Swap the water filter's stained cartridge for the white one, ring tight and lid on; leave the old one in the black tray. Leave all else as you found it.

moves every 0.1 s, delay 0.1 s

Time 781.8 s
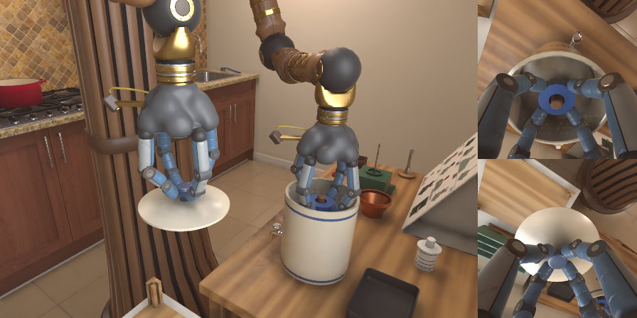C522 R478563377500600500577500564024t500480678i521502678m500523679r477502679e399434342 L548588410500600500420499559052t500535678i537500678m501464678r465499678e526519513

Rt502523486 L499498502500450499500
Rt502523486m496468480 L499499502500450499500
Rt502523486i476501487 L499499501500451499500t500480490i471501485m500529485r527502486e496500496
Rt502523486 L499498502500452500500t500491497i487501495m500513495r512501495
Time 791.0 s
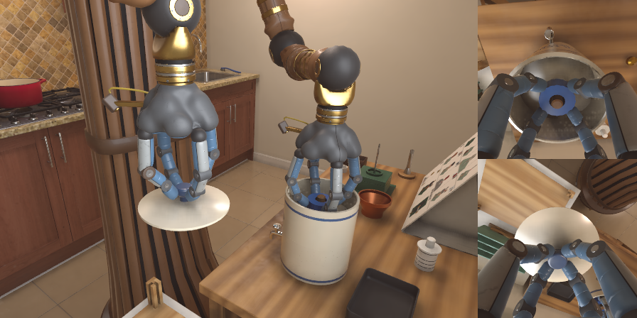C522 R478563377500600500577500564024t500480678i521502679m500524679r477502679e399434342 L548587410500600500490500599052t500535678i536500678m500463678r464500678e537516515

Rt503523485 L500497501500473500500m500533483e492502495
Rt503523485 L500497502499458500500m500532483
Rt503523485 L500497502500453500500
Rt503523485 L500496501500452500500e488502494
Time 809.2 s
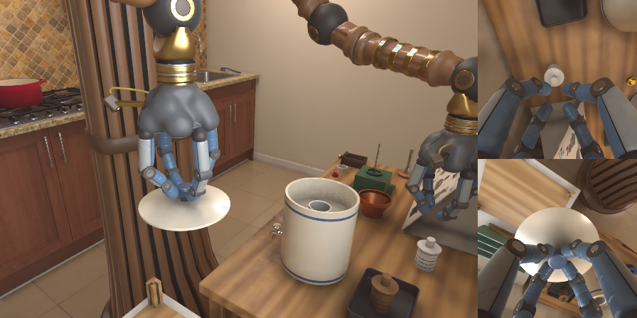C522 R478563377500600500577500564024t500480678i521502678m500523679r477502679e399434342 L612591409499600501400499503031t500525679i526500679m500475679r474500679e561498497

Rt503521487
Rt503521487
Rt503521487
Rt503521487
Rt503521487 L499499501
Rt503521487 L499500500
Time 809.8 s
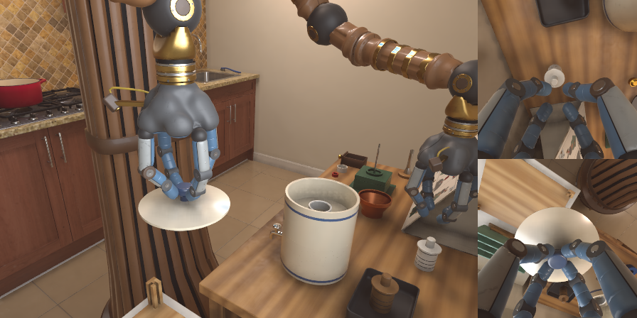C522 R478563377500600500577500564024t500480678i521502678m500523679r477502679e399434342 L612592408500600501400500503031t500525679i526500679m500475679r474500679e560498497

Rt503521487 L499500500
Rt503521487
Rt503521487
Rt503521487
Rt503521487 L499501501
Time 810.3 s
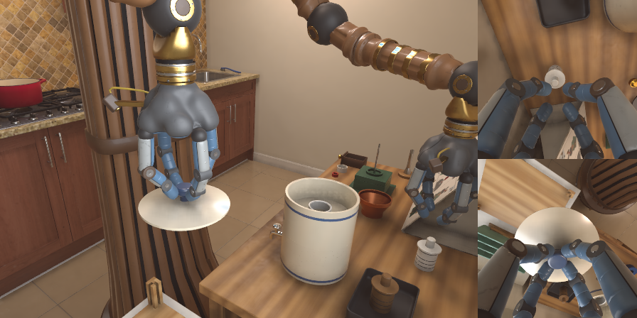C522 R478563377500600500577500564024t500480678i521502678m500523679r477502679e399434342 L612593408500600501400500503031t500525679i526500679m500475679r474500679e560498496

Rt503521487 L500510501
Rt503521487 L502519501
Rt503521487 L502525501
Rt503521487 L502526501
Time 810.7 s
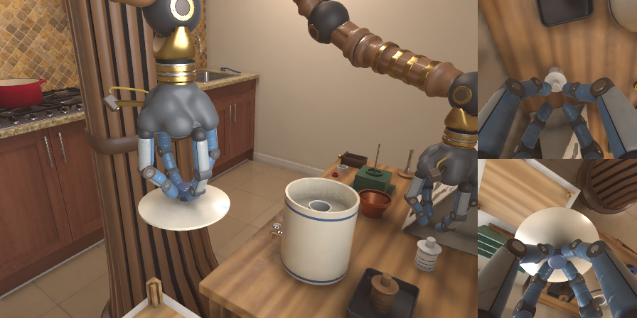C522 R478563377500600500577500564024t500480678i521502678m500523679r477502679e399434342 L613601408499600501400499503031t500525679i526500679m500475679r474500679e560496491

Rt503521487 L501523502
Rt503521487 L500517502
Rt503521487 L498513502
Rt503521487 L499510502t500496500i496500500m500503500r503500500
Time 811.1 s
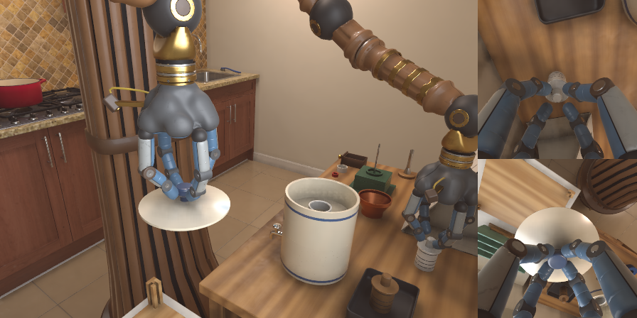C522 R478563377500600500577500564024t500480678i521502678m500523679r477502679e399434342 L613610408499600501400499503031t500525679i526500679m500475679r474500679e559493485

Rt503521487 Lt500495500i495500500m500504500r505500500
Rt503521487 L499499502t500495500i495500500m500504500r505500500
Rt503521487 Lt500494500i494500500m500505500r506500500
Rt503521487 Lt500495500i494500500m500505500r506500500
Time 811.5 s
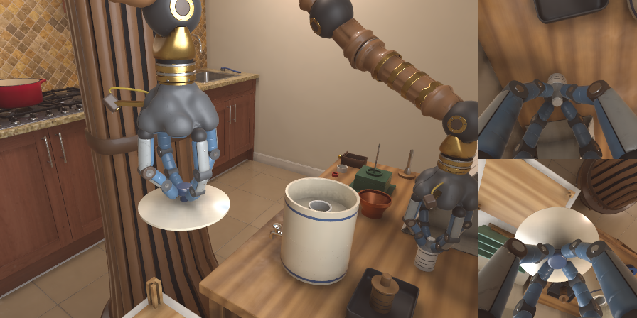C522 R478563377500600500577500564024t500480678i521502678m500523679r477502679e399433342 L614611408500600501400500503022t500520679i521500679m500479679r479500679e559493484

Rt503521487 Lt500494500i494500500m500505500r506500500
Rt503521487 Lt500494500i494500500m500505500r506500500
Rt503521487i476501486 Lt500499499i494500499m500500499r501500499
Rt503521487 Lt500494496i490500494m500510495r510500494
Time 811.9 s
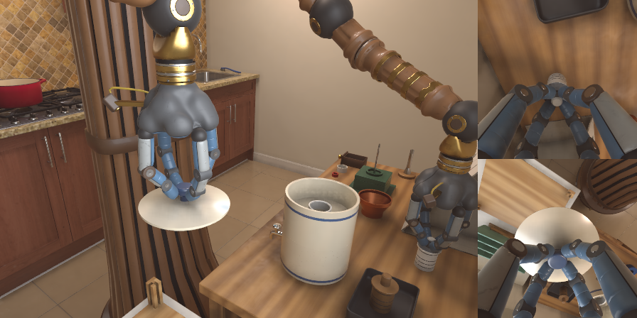C522 R478563377500600500577500564024t500480678i521502678m500523679r477502679e399433342 L614611408500600501400500503015t500515680i517500680m500481680r482500680e559493484

Rt503521487 L499497502t500485490i478500485m500523486r523500485
Rt503521487 L499488502t500479487i471500479m501530480r531500479
Rt503521487 L499477502t500483490i476500484m501524485r526500484
Rt503521487 L498466503t500483489i475500483m501525484r527499483e506504517
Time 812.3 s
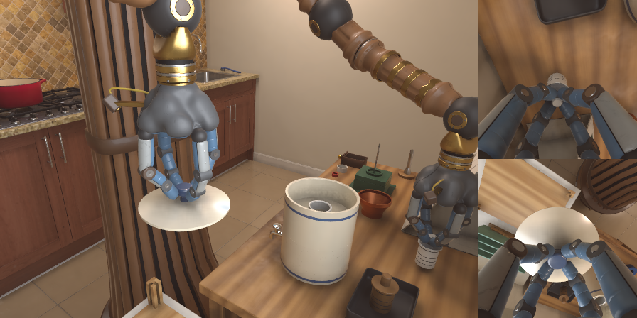C522 R478563377500600500577500564024t500480678i521502678m500523679r477502679e399434342 L614606407500600500400500503012t500514678i515500679m500483678r484500679e559495488

Rt503521487 L497458503t500481488i472500481m500528482r529499481e507503518
Rt503521487 L497452502t500479486i469500478m500531479r532499478e506501515
Rt503521487 L495450501t500478485i468500476m500533477r534500476
Rt503521487 L492448501
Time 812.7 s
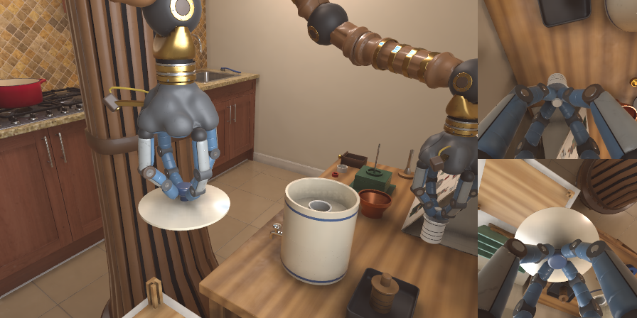C522 R478563377500600500577500564024t500480678i521502678m500523679r477502679e399434342 L613589408501600500400501503011t500514678i515500678m500483678r484500679e561498497

Rt503521487 L489448501
Rt503521487 L485450501
Rt503521487 L479453501e503498503
Rt503521487 L470458502e499501503
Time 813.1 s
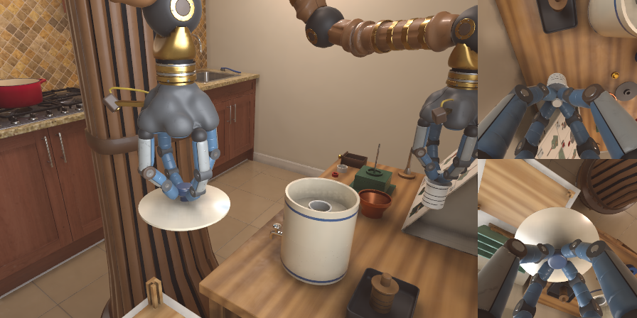C522 R478563377500600500577500564024t500480678i521502678m500523679r477502679e399434342 L606564408501600500400501503011t500514678i514500678m499483678r484500679e561500503

Rt503521487 L461466502e493505501
Rt503521487 L453480502e486510501
Rt503521487 L448492502e481513501
Rt503521487 L446498501e478514500
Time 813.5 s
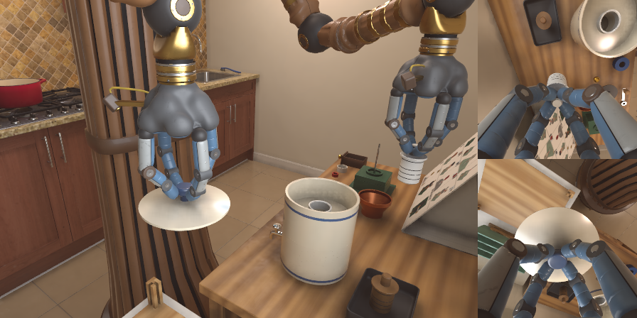C522 R478563377500600500577500564024t500480678i521502678m500523679r477502679e399434342 L586554409501600500400501503011t500514678i514500678m499483678r484500679e553506506

Rt503521487 L446500501e477513500
Rt503521488 L446501502e477512500
Rt503521488 L448503502e477512501
Rt503521487 L450509503t500478486i468501477r534499476e476512501
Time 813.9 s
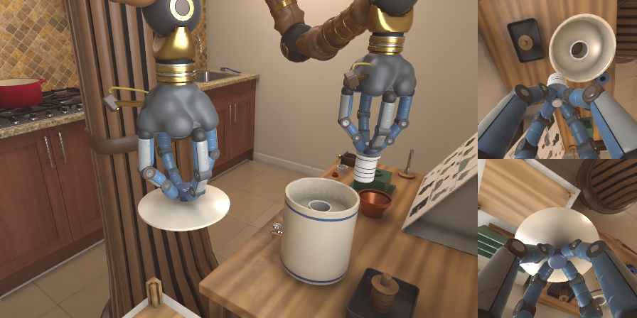C522 R478563377500600500577500564024t500480678i521501678m500523679r477502679e399434342 L563555409500600500400500503011t500514678i514500678m499483678r484500679e541513508

Rt504521487 L455515503e476510502
Rt503521487 L468522502e480508503
Rt503521487 L482526502e486505503
Rt503521487 L493522502e493503502
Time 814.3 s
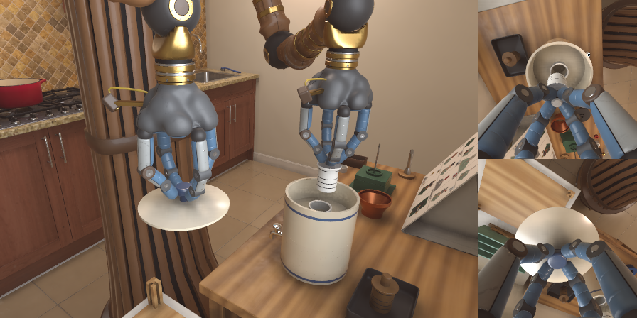C522 R477563377500600500577500564024t500480678i521501678m500523679r477502679e399433342 L548562410500600501400500503011t500514678i514500678m500483678r484500679e533517510

Rt503521487 L499515502e498501501
Rt503521487 L500507502
Rt503521487
Rt503521487
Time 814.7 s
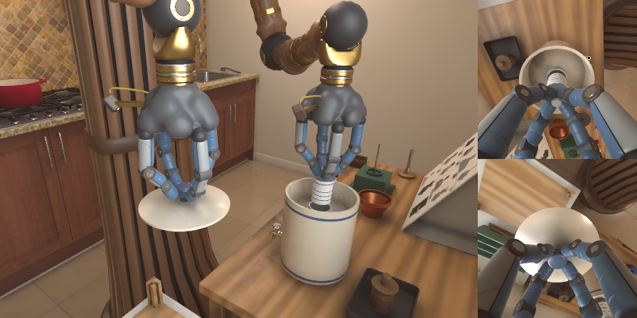C522 R478563377500600500577500564024t500480678i521501678m500523679r477502679e399434342 L548568410500600501400500503011t500514678i514500678m500483678r484500679e530518511

Rt503521487
Rt503521487 L500499502
Rt503521487
Rt503521487 L501500502
Rt503521487
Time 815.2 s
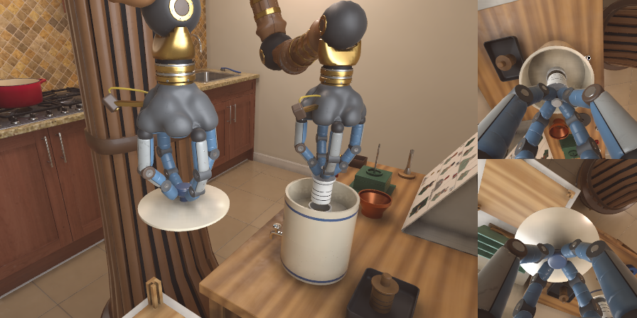C522 R478563377500600500577500564024t500480678i521501678m500523679r477502679e399434342 L548568410500600501400500503011t500514678i514500678m500483678r484500679e529518511

Rt503521487 L501499503
Rt503521487
Rt503521487 L500499502
Rt503521487 Lr534498476
Rt503521487 L500501501
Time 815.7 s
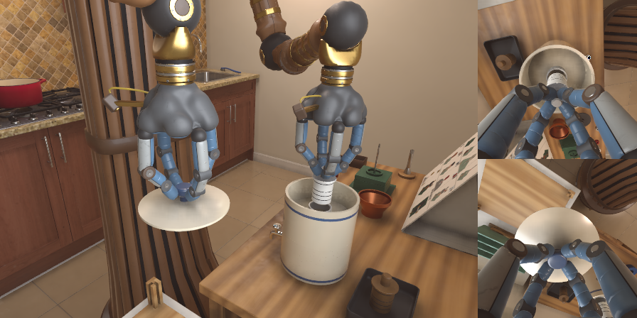C522 R478563377500600500577500564024t500480678i521501678m500523679r477502679e399434342 L548568410500600501400500503011t500514678i514500678m500483678r484500679e529518511

Rt503521487 L500503501
Rt503521487 L500504502
Rt503521487m497465476 L500504502
Rt503521487 L500504502
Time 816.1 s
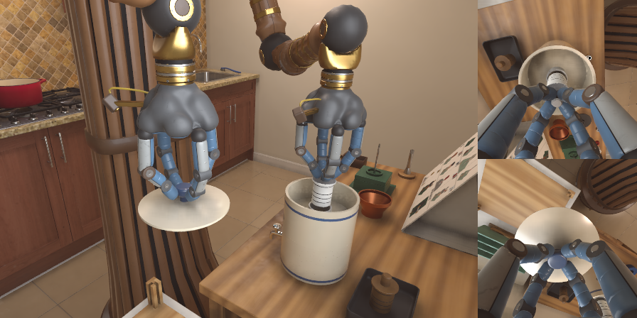C522 R478563377500600500577500564024t500480678i521501678m500523679r477502679e399434342 L548570410500600501400500503011t500514678i514500678m500483678r484500679e529518511

Rt503521487 L500505502
Rt503522486i476502486 L500505502
Rt503522486 L500504502
Rt503522486m496465476 L500502502
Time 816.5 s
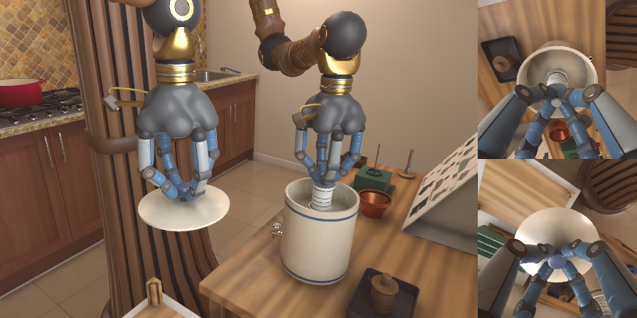C522 R478563377500600500577500564024t500480678i521501678m500523679r477502679e399434342 L548573410500600501400500503011t500514678i514500678m500483678r484500679e528518511

Rt503521487
Rt503521487 Lt499479486m499533476
Rt503521487
Rt503522487 L500500502
Rt503522487 L500506502
Rt503522486 L500512502
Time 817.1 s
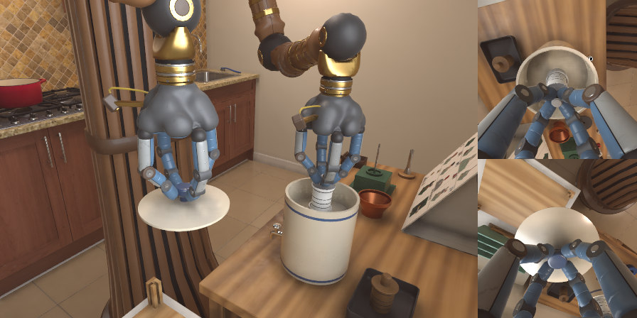C522 R478563377500600500577500564024t500480678i521501678m500523679r477502679e399434342 L548573410500600501400500503011t500514678i514500678m499483678r484500679e528518512

Rt503521486 L500514501
Rt503522486 L500514502
Rt503521486 L500515502
Rt503521487 L500514502
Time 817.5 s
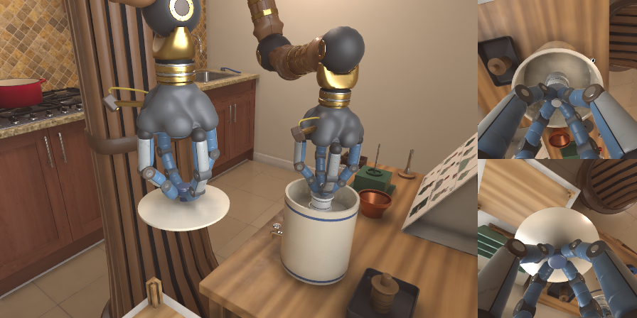C522 R478563377500600500577500564024t500480678i521501678m500523679r477502679e399434342 L548579410500600501400500503011t500514678i514500678m499483678r484500679e527519512

Rt503521487 L500511502
Rt503521486 L500509502t499485491i477500485m499524485r525498484
Rt503521486 L500505502t500495497i493500496m500508496r508499496
Rt503521486 Lt500501500i501500500m500499500r499500500
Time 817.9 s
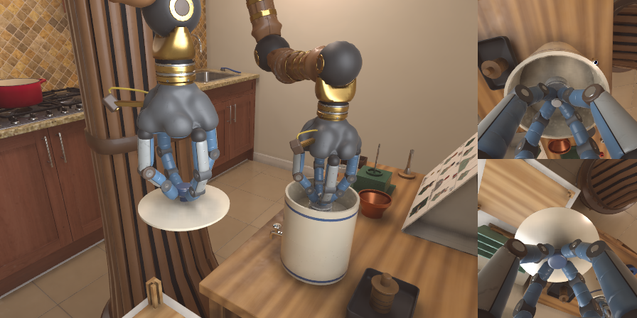C522 R478563377500600500577500564024t500480678i521501678m500523679r477502679e399434342 L548586410500600501400500503012t500514678i515500678m499483678r484500679e525519512

Rt503521487 Lt500501500i501500500m500499500r499500500
Rt503521487 Lt500501500i501500500m500498500r498500500
Rt503521487 Lt500502499i501500499m500498499r498500499
Rt503521487 Lt500507499i507500499m500494499r494500499
Rt503521487 L500500502t500510500i510500499m500492500r492500500
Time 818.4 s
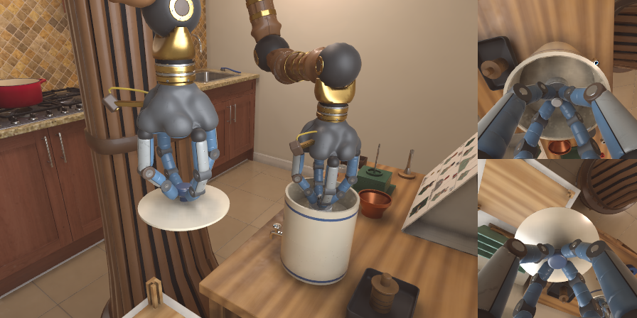C522 R478563377500600500577500564024t500480678i521501678m500523679r477502679e399434342 L548586410500600501400500503017t500517679i517500679m500480678r481500679e525519512

Rt503521487 Li509500500m500494501r494500501
Rt503521487 Lt500504501i504500501m500498501
Rt503521487
Rt503521487 L500497502
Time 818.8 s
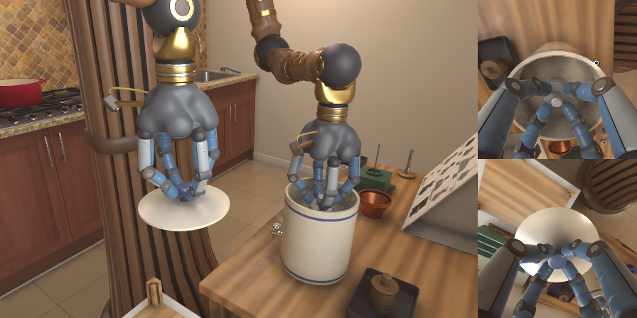C522 R478563377500600500577500564024t500480678i521501678m500523679r477502679e399434342 L548586410500600501400500503033t500526679i526500678m500474679r475500679e525519512

Rt503521487 L500488502e509497499
Rt503521487 L500477503t500503500i503500500m500496500r496500500
Rt503521487 L501469507t500509500i509500500m500491500r491500500
Rt503521487 L500468515t500514500i515500500m500485500r486500500
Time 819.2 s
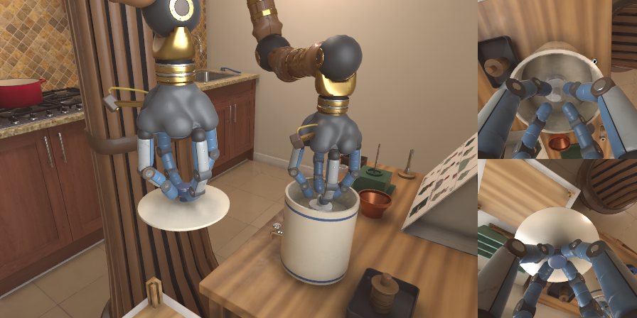C522 R478563377500600500577500564024t500480678i521501678m500523679r477502679e399434342 L548581410500600500400500503033t500527679i526500679m500474679r474500679e526519513

Rt503521487 L500473530t500517500i517500500m500483500r483500500
Rt503521487 L500482543i513500500
Rt503521487 L499490545t500506500
Rt503521487 L499496541
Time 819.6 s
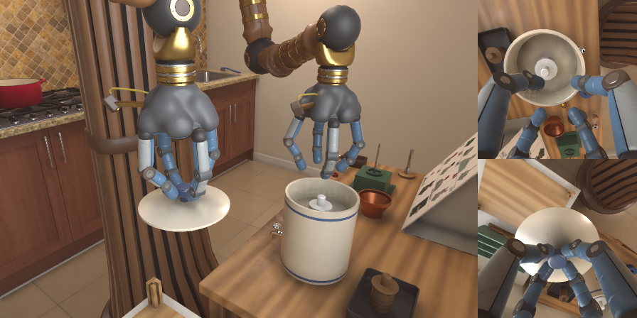C522 R478563377500600500577500564024t500480678i521501678m500523679r477502679e399434342 L548568424500600499400500503069t500545679i544500679m500456678r456500679e508524520

Rt503521487 L499500539
Rt503521487 L500503543e446499501
Rt503521487 L500508546e450497503
Rt503521487 L500519545
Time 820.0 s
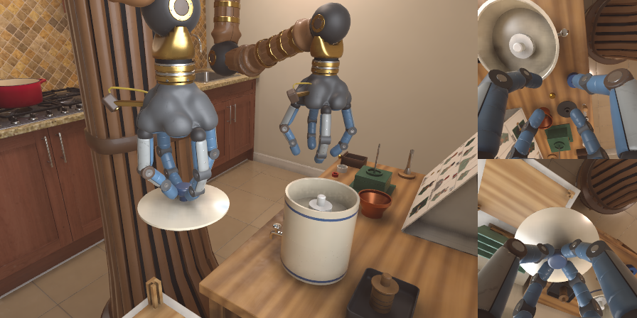C522 R477563377500600500577500564024t500480678i521501678m500523679r477502679e399434342 L549568439499600499400499503072t500546679i546500679m500455679r455500679e487524520

Rt503521487 L500530541
Rt503521487r532502479 L500539533
Rt503521487 L500544524
Rt503521487 L500547515
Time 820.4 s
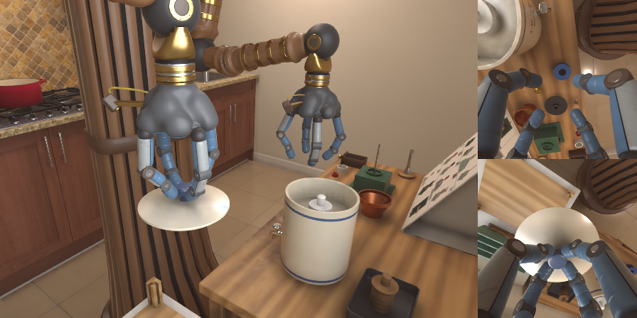C522 R478563377500600500577500564024t500480678i521501678m500523679r477502679e399434342 L549583457499600500400499503072t500546679i546500679m500455679r454500679e467521522

Rt503521487 L500545510
Rt503521487 L500539506
Rt503521487 L499531504
Rt503521487 L499522502
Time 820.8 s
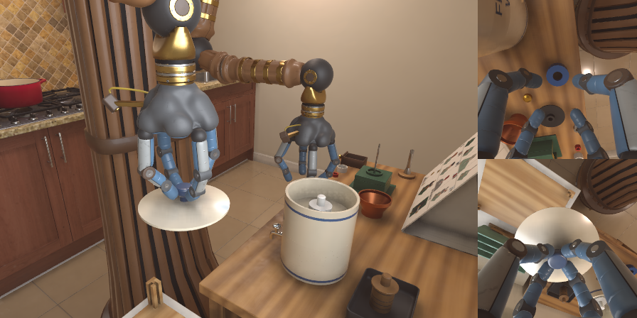C522 R478563377500600500577500564024t500480678i521501678m500523679r477502679e399434342 L549600460499600501400499503072t500546679i546500679m500455679r454500679e467521523

Rt503521487 L500514502
Rt503521487 L500506502
Rt503521487
Rt503521487
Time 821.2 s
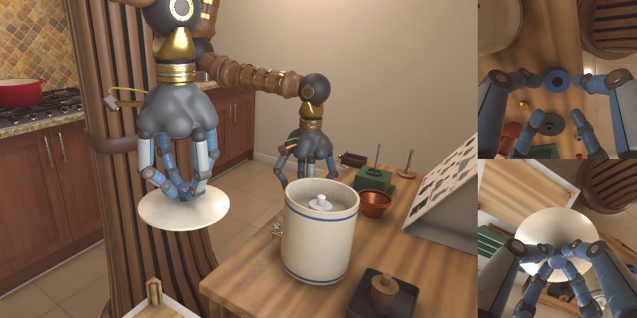C522 R478563377500600500577500564024t500480678i521501678m500523679r477502679e399434342 L549607461500600501400500503072t500546679i546500679m500455679r454500679e467521523

Rt503521487 L500500502
Rt503521487 L500503502
Rt503521487 L500512502e502500497
Rt503521487 L500520502
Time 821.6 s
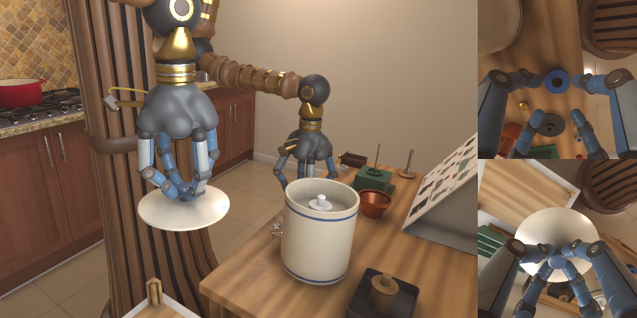C522 R478563377500600500577500564024t500480678i521501678m500523679r477502679e399434342 L549608461500600501400500503072t500546679i546500679m500455679r454500679e467521523

Rt503521487 L500525502
Rt503521487 L500526502
Rt503521487 L500523502
Rt503521487 L499518502
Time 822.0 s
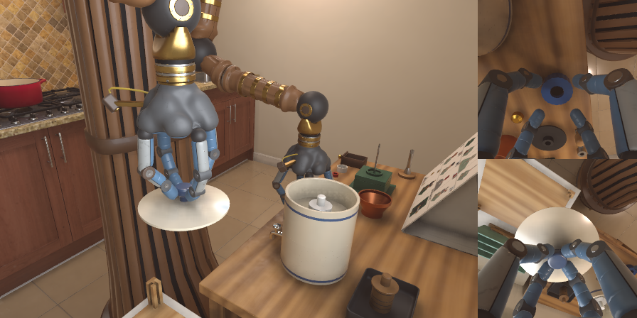C522 R478563377500600500577500564024t500480678i521501678m500523679r477502679e399434342 L549619461500600501400500503072t500546679i546500679m500455679r454500679e469521523

Rt503521487 L499513502
Rt503521487 L500510502t500496500i497500500m500503500r504500500
Rt503521487 Lt500495500i495500500m500504500r505500500
Rt503521487 L500501501t500495500r505500500
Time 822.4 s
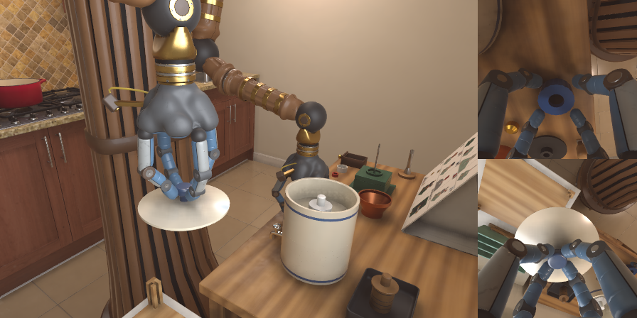C522 R478563377500600500577500564024t500480678i521501678m500523679r477502679e399434342 L549625461500600501400500503069t500544679i545500679m500456678r456500679e471522523

Rt503521487 Lt500495500i495500500m500504500r505500500
Rt503521487 Lt500495500i495500500m500504500r505500500
Rt503521487 Lt500495500m500504500r505500500
Rt503521487 Lt500495500i495500500m500504500r505500500
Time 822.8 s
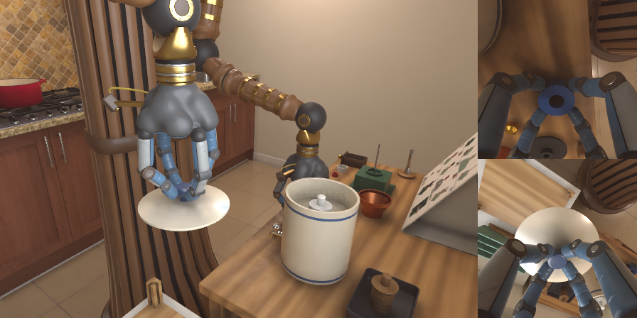C522 R478563377500600500577500564024t500480678i521501678m500523679r477502679e399434342 L549625461500600501400500503058t500537679i539500679m500460679r462500679e471522523

Rt503521487 Lt500498499i497500499m500502499r503500499
Rt503521487 Lt500489495i484500493m500516494r517500493
Rt503521487 L500497501t500481490i472500486m500528486r529500485
Rt503521487 L500489501t500476488i466500482m500534483r535500481
Rt503521487 L500479502
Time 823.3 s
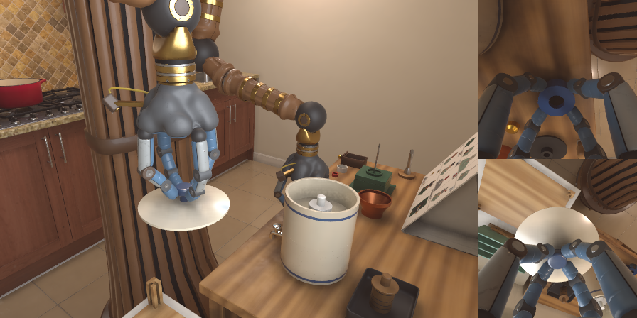C522 R478563377500600500577500564024t500480678i521501678m500523679r477502679e399434342 L549624461500600501400500503053t500535678i536500678m499462678r464500678e471522523

Rt503521487 L500470502t500478489r533500482
Rt503521487 L499463501500498500500i468501483m501532483r533499482e491498497
Rt503521487 L499456501500491500500
Rt503521487 L500452501500485500500
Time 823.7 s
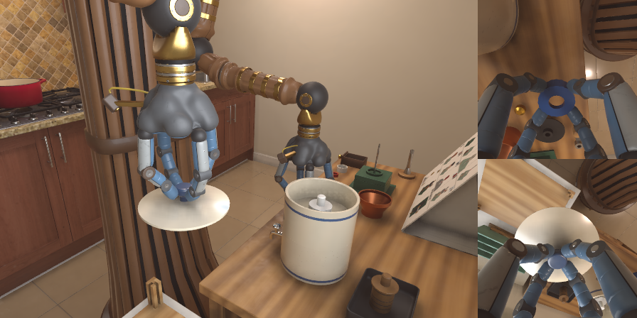C522 R478563377500600500577500564024t500480678i521501678m500523679r477502679e399434342 L549607461500600500400500497052t500534678i536500678m499463678r464500678e465520522

Rt503521487 L500451501500483501500
Rt503521487 L501451500500483501500
Rt503521487 L501451499501483500500e502500491
Rt503521487 L500452496501483500500e506501490
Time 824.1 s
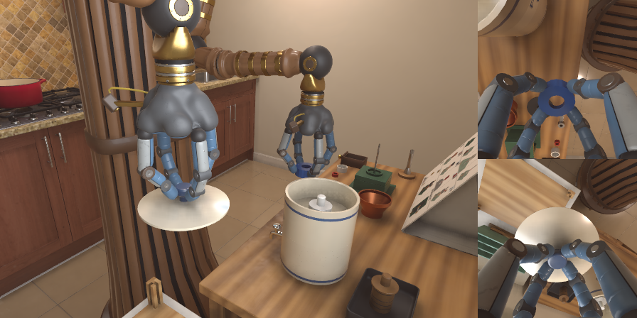C522 R478563377500600500577500564024t500480678i521501678m500523679r477502679e399434342 L549585461501600500404501471052t500534678i536500678m500463678r465500678e462519520

Rt503521487 L500454488500483501500e515503491
Rt503521487 L500459479500483501500e524505491
Rt503521487 L501470468500482501500
Rt503521487 L501482462500483501500
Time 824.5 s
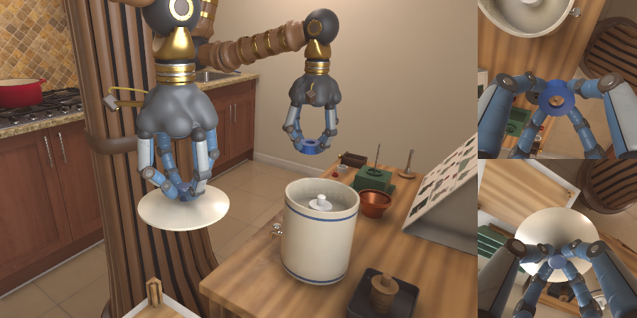C522 R478563377500600500577500564024t500480678i521501678m500523679r477502679e399434342 L549568453500600500414500450052t500534678i536500678m500463678r465500678e466520517

Rt503521487 L501493467500487500500
Rt503521487 L501498473500490500500
Rt503521487 L500499475499491500500
Rt503521487 L501500479498493500500
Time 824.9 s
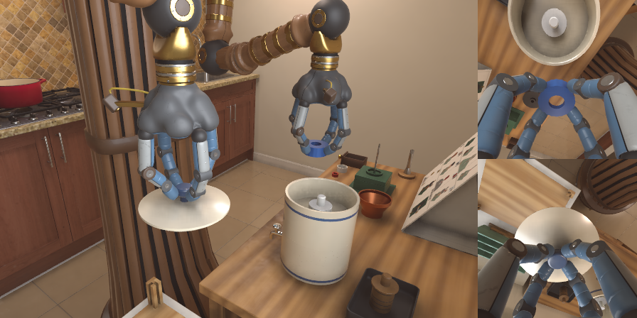C522 R478563377500600500577500564024t500480678i521501678m500523679r477502679e399434342 L549565436501600501426501433052t500534678i536500678m500463678r465500678e487524516

Rt503521487 L500501486498495500500
Rt503521487 L500501493499496501500
Rt503521487 L499502496499497502500e558497521
Rt503521487 L500500495499497501500e535496507
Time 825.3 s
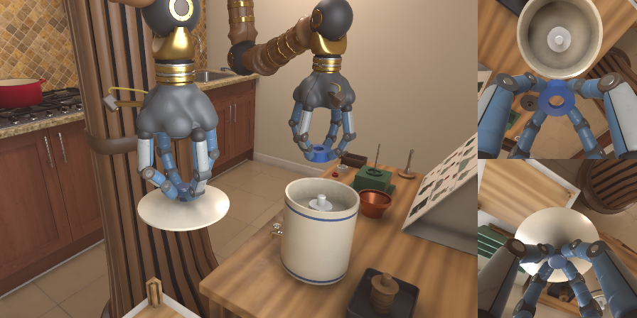C522 R478563377500600500577500564024t500480678i521501678m500523679r477502679e399434342 L549565431501600501430502428052t500534678i536500678m500463678r465500678e505524522

Rt503521487 L500500494499496501500e521496499
Rt503521487 L499500493499497501500e518496497
Rt503521487 L499500492499497500500
Rt503521487 L500499492499497500500
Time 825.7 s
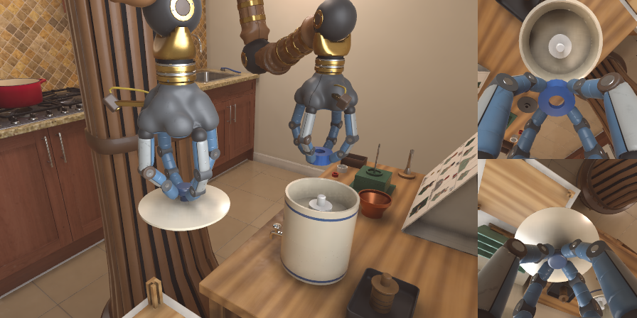C522 R478563377500600500577500564024t500480678i521501678m500523679r477502679e399434342 L548566427500600501434501425052t500534678i536500678m500463678r465500678e516523523

Rt503521487 L500500493499497500500
Rt503521487 L501500493500496500500
Rt503521487 L500502486500494500500
Rt503521487 L501504476499490500500
